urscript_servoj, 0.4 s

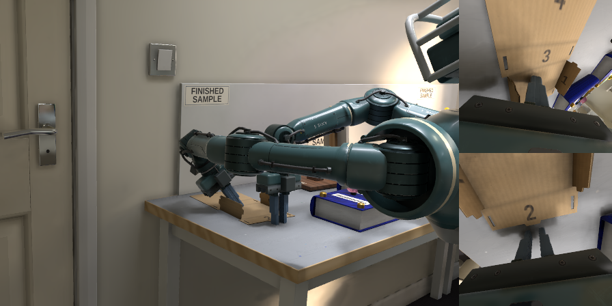R joints 105 -12 -112 67 -60 75 -102, 420 129 13, -9 0 -100, -10 -99 0, 16. L joints 87 22 -96 42 130 -92 2, 565 139 16, -32 -52 -79, -18 -79 59, 0. Torso joints 251. Base. Camera -401 1024 404, 74 -65 -19, -65 -76 5
servoj([1.8341, -0.2169, -1.9532, 1.1775, -1.0557, 1.3069, -1.7829]) # right
rq_move(218) # right
servoj([1.5256, 0.3901, -1.6681, 0.7290, 2.2730, -1.6133, 0.0325]) # left
rq_move(255) # left
set_torso([0.251])
set_base([0.000, 0.000, 0.0000])

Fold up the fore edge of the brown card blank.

servoj([1.8234, -0.2255, -1.9594, 1.1255, -1.0483, 1.3190, -1.7662]) # right
servoj([1.5022, 0.3853, -1.6791, 0.7237, 2.2559, -1.5997, 0.0282]) # left
rq_move(254) # left
set_base([0.000, 0.000, -0.0002])
